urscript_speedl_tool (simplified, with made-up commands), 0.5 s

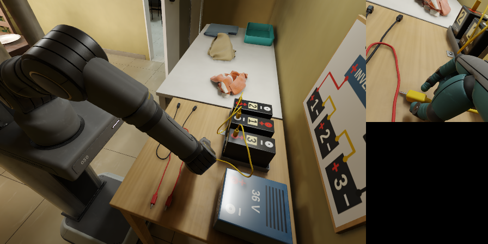R 51 523 371, -30 92 26, 66 0 75, 11, tips 13 23 104, 13 56 105, 5 37 62. Base. Camera 545, 1 71 71, 100 -2 0

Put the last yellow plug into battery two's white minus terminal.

speedl(in_tool([0.001, 0.000, 0.003, 0.00, 0.00, 0.00]), a=5)
rq_move(228)
set_thumb([0.000, 0.009, 0.000])
set_index([0.000, -0.009, 0.001])
set_middle([0.000, 0.000, 0.000])
set_base([0.000, 0.000, 0.000])
